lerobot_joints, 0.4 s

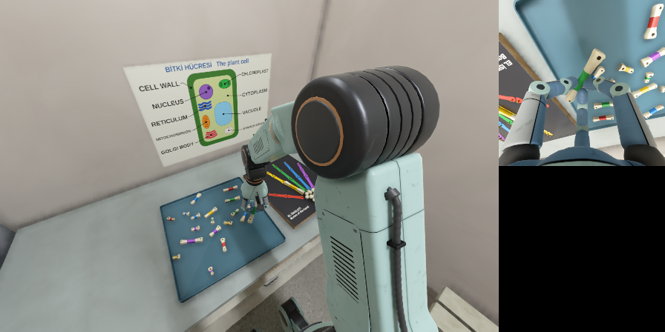R joints 10 12 114 4 44 -52, 399 -70 86, -1 2 -100, 78 62 1, 9, tips 0 -16 145, 9 7 144, -9 7 144. Torso joints 165. Base. Camera 53 165 646, 65 -41 -64, -53 -85 0
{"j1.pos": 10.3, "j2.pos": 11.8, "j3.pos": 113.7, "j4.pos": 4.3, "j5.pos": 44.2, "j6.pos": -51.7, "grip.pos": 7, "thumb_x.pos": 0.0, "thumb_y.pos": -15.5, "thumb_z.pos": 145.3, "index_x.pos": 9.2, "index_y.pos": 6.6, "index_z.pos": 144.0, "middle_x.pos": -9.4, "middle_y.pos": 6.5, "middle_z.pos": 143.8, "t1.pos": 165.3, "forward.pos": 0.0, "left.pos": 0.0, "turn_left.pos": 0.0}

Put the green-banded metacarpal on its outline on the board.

{"j1.pos": 24.0, "j2.pos": 19.1, "j3.pos": 102.7, "j4.pos": 6.2, "j5.pos": 49.4, "j6.pos": -88.8, "grip.pos": 0, "thumb_x.pos": 0.0, "thumb_y.pos": -11.7, "thumb_z.pos": 143.7, "index_x.pos": 7.7, "index_y.pos": 4.0, "index_z.pos": 142.6, "middle_x.pos": -7.7, "middle_y.pos": 3.9, "middle_z.pos": 142.4, "t1.pos": 165.3, "forward.pos": 0.0, "left.pos": 0.0, "turn_left.pos": 0.0}
